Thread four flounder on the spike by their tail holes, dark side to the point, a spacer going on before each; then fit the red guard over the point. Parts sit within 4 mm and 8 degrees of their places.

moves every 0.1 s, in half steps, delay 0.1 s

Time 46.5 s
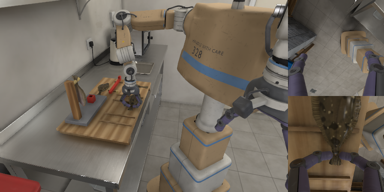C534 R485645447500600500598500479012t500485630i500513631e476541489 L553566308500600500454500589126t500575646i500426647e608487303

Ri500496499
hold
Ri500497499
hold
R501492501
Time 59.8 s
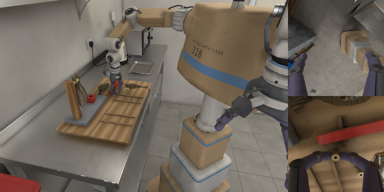C534 R460645485500600500546500589011t500485629i500513630e485540518 L553566308500600500454500589126t500575646i500426647e608487303

R499460499490506502500
R494440497479516503500
R485422492460532502500
R472410486442546499500
R458406475426556493500
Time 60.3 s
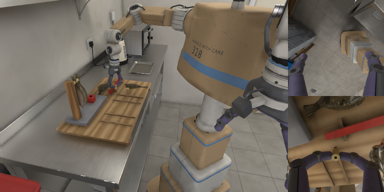C534 R457633484497599484557515581011t500485629i500513630e493537529 L553566308500600500454500589126t500575646i500426647e608487303

R444402466413564486500
R435408458408560477500
R430414453405552471500
R437430454413540468500
R451446459423528469500
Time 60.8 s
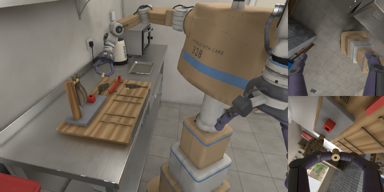C534 R442608472486562423591540515011t500485629i500513630e504539540 L553566308500600500454500589126t500575646i500426647e608487303

R460456458429522468500
R469466456432516468500
R479476457436512469500
R490490469455508478500
R496496480471504487500
